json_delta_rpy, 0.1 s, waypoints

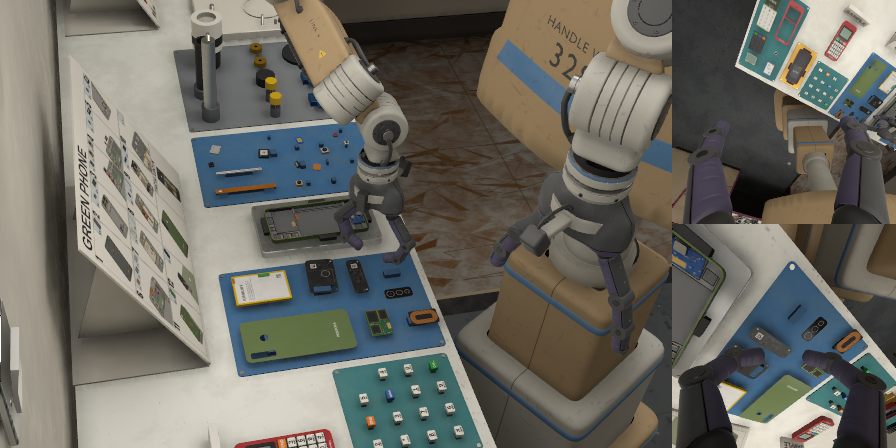R 209 -250 51, 9 14 -99, -15 98 12, 39, tips 0 -28 130, 0 27 130. L 387 136 416, 0 0 -100, 0 -100 0, 126, tips 0 75 146, 0 -74 147. Base. Camera 1002 404 1096, -53 -49 -69, -72 69 6

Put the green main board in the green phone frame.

{"right": {"position": {"x": 31.1, "y": 43.4, "z": -10.3}, "rotation": {"roll": -2.9, "pitch": -5.2, "yaw": 26.7}, "grip": 0.26, "thumb": {"thumb_x": 0.0, "thumb_y": 2.4, "thumb_z": -0.1}, "index": {"index_x": 0.0, "index_y": -1.2, "index_z": 0.2}}, "left": {"position": {"x": -0.2, "y": -1.0, "z": 0.0}, "rotation": {"roll": -0.1, "pitch": -0.1, "yaw": 0.0}}, "base": {"forward": 0.4, "left": 0.3, "turn_left": 0.1}}
